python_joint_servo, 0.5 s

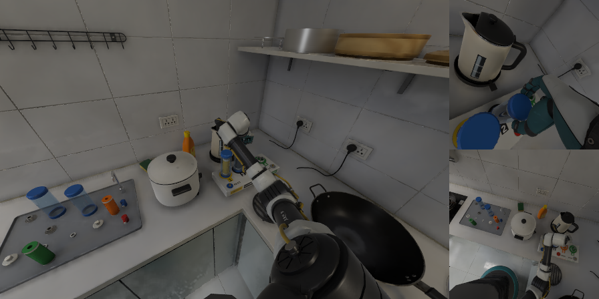R joints 33 45 83 9 -96 54, 478 -608 1000, 0 -1 -100, 36 -93 1, 58, tips 15 10 124, 24 83 126, 6 83 125, -10 41 61, -22 39 55. Torso joints 347. Base. Head -45 34. Camera 72 -68 1465, 57 -59 -58, -71 -71 2
arm.servo_j([0.578, 0.780, 1.457, 0.150, -1.683, 0.941])
arm.gripper.move(0.058)
arm.move_thumb(0.015, 0.010, 0.124)
arm.move_index(0.024, 0.083, 0.126)
arm.move_middle(0.006, 0.083, 0.125)
arm.move_ring(-0.010, 0.041, 0.061)
arm.move_little(-0.022, 0.039, 0.055)
torso.move(0.347)
base.move(0.000, 0.000, 0.000)
head.move(-0.787, 0.591)

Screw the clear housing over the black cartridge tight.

arm.servo_j([0.326, 1.169, 1.519, 1.025, -1.208, 0.190])
arm.gripper.move(0.057)
arm.move_thumb(0.015, 0.011, 0.124)
arm.move_index(0.023, 0.083, 0.125)
arm.move_ring(-0.010, 0.040, 0.065)
arm.move_little(-0.021, 0.039, 0.059)
head.move(-0.786, 0.592)
